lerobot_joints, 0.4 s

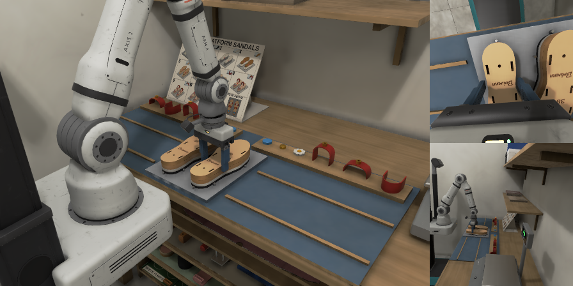R joints 7 23 139 0 18 -1, 398 -41 824, 0 0 -100, 10 99 0, 71. Torso joints 465. Base. Camera -320 -633 1390, 68 56 -48, 62 -78 -3
{"j1.pos": 7.0, "j2.pos": 23.1, "j3.pos": 139.2, "j4.pos": 0.3, "j5.pos": 17.7, "j6.pos": -1.3, "grip.pos": 64, "t1.pos": 465.1, "forward.pos": 0.0, "left.pos": 0.0, "turn_left.pos": 0.0}

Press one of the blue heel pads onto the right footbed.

{"j1.pos": 6.9, "j2.pos": 21.2, "j3.pos": 133.9, "j4.pos": 0.2, "j5.pos": 24.8, "j6.pos": -1.3, "grip.pos": 64, "t1.pos": 465.1, "forward.pos": 0.0, "left.pos": 0.0, "turn_left.pos": 0.0}
